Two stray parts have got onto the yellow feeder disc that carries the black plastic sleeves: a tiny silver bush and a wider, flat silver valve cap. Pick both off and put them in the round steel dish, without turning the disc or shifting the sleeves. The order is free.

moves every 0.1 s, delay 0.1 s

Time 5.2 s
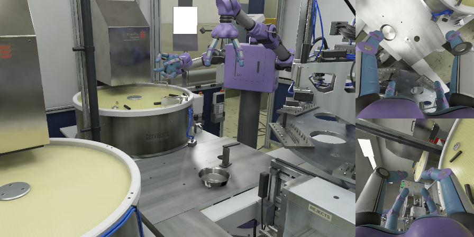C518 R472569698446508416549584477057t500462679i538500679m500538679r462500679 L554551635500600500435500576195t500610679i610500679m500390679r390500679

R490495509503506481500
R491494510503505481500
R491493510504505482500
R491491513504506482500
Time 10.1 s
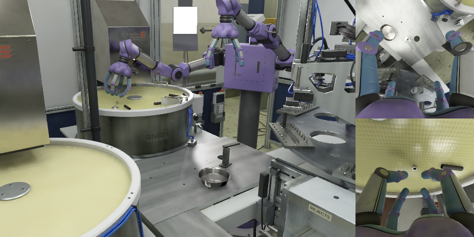C518 R406606691473594479491476403057t500462679i538500679m500538679r462500679 L554551635500600500435500576195t500610679i610500679m500390679r390500679

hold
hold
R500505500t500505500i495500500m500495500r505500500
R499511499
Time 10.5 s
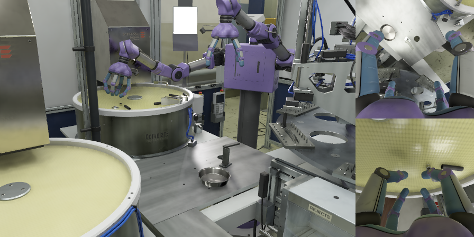C518 R406606691473594479491476403057t500462679i538500679m500538679r462500679 L554551635500600500435500576195t500610679i610500679m500390679r390500679

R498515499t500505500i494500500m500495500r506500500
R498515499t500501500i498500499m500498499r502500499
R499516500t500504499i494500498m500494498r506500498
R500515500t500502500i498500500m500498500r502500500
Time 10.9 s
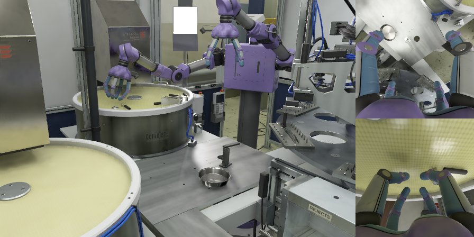C518 R405612690473594479491476403046t500467679i532500679m500533679r468500679 L554551635500600500435500576195t500610679i610500679m500390679r390500679

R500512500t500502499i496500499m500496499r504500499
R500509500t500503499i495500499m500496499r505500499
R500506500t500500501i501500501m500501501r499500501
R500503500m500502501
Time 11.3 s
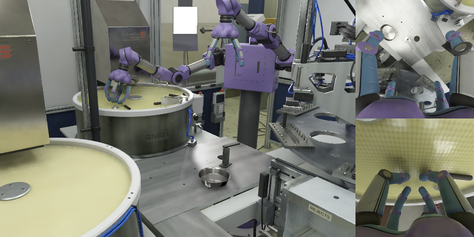C518 R405617690473594479491476403038t500471678i527500678m500528677r473500677 L554551635500600500435500576195t500610679i610500679m500390679r390500679

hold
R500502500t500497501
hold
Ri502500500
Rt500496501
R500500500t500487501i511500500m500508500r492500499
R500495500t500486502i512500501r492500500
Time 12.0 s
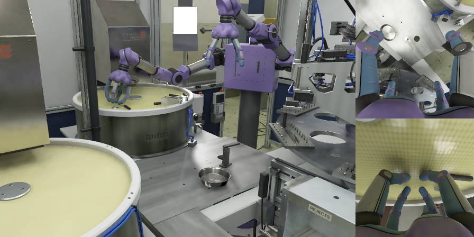C518 R405617690473594479491476403044t500469678i532500678m500532679r468500679 L554551635500600500435500576195t500610679i610500679m500390679r390500679

R500488500t500486502
R500482500t500494501i502500500
R500481500t500502500
R500484500t500505499i498500500
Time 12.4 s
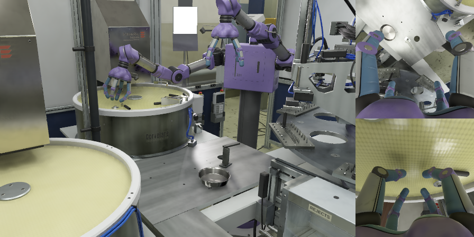C518 R405611690473594479491476403062t500457680i540500679m500538679r462500679 L554551635500600500435500576195t500610679i610500679m500390679r390500679

R500486500t500505499i498500500
R500487500
R500490500
R500495500
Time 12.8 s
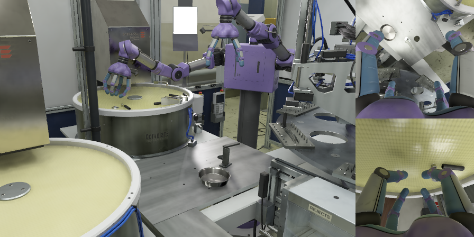C518 R405605690473594479491476403058t500461679i538500679m500539679r462500679 L554551635500600500435500576195t500610679i610500679m500390679r390500679

hold
hold
hold
R500491499
R500481498499499501500
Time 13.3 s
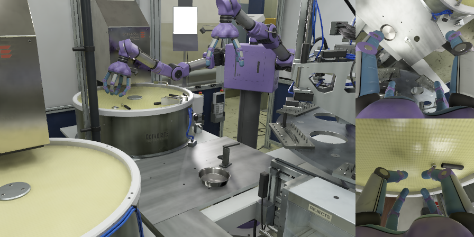C518 R405604690473594479491476403058t500461679i538500679m500539679r462500679 L554551635500600500435500576195t500610679i610500679m500390679r390500679

R502474495498496504500
R504475492498492508500
R506479487498489510500
R510486484498486510500
